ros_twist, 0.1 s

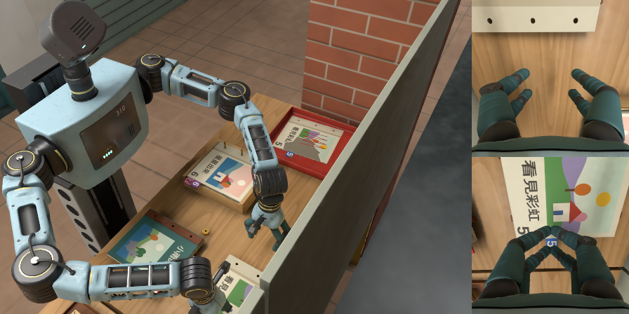R 555 -208 65, 1 14 -99, 100 -6 0, 0, tips 18 -5 131, 19 7 131, -19 6 131, -19 -6 131. L 570 46 68, -1 -8 -100, -100 6 1, 61, tips 19 39 131, 19 -39 131, -19 -38 131, -19 39 131. Base. Camera 861 -528 1048, -38 59 -71, 86 51 -5

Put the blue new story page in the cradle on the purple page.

right_twist: {linear: {x: -0.004, y: -0.122, z: -0.022}, angular: {x: -0.10, y: 0.01, z: 0.06}}
right_gripper: {position: 0.000}
right_thumb: {thumb_x: 0.000, thumb_y: 0.000, thumb_z: 0.000}
right_index: {index_x: 0.000, index_y: 0.000, index_z: 0.000}
right_middle: {middle_x: 0.000, middle_y: 0.016, middle_z: 0.005}
right_ring: {ring_x: 0.000, ring_y: 0.000, ring_z: 0.000}
left_twist: {linear: {x: -0.001, y: -0.074, z: -0.025}, angular: {x: -0.09, y: 0.01, z: 0.06}}
left_gripper: {position: 0.062}
left_thumb: {thumb_x: 0.000, thumb_y: 0.000, thumb_z: 0.000}
left_index: {index_x: 0.000, index_y: 0.000, index_z: 0.000}
left_middle: {middle_x: 0.000, middle_y: 0.000, middle_z: 0.000}
left_ring: {ring_x: 0.000, ring_y: 0.000, ring_z: 0.000}
cmd_vel: {linear: {x: 0.000, y: 0.000}, angular: {z: 0.00}}
